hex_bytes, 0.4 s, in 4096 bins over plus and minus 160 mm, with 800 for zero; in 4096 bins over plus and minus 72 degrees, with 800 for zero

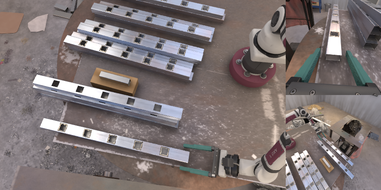R 123 801 104, -89 41 22, 23 0 97, 68. Camera 815, -3 92 40, 100 3 0

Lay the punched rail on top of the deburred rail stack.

8598018508017C7803271
